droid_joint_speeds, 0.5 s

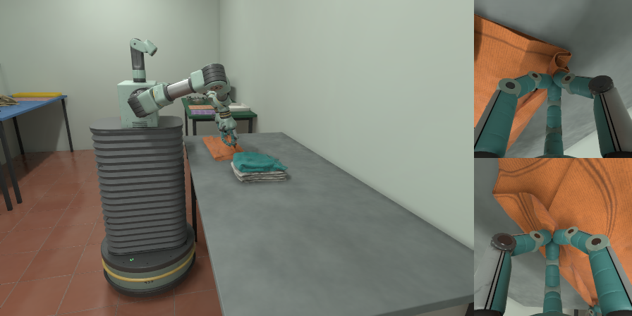R joints 116 30 -124 119 -113 71 127, 477 -142 56, 23 0 -97, -49 87 -11, 2, tips 0 -10 143, 7 4 143, -7 3 143. L joints 100 38 -107 116 -132 87 116, 515 161 39, 32 0 -95, 47 87 16, 0, tips 0 9 143, 5 -6 143, -4 0 141. Torso joints 260. Base. Camera 156 -1557 473, 23 92 -32, 97 -23 2

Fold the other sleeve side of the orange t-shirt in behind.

[-0.03, 0.00, -0.04, 0.15, -0.26, 0.01, 0.25, 0.91, 0.000, 0.000, 0.000, 0.000, 0.000, 0.000, 0.000, 0.000, 0.000, -0.03, 0.03, -0.03, 0.13, -0.21, 0.00, 0.16, 0.89, 0.000, 0.000, 0.000, 0.000, 0.000, 0.000, 0.000, 0.000, 0.000, 0.000, 0.000, 0.000, 0.000]
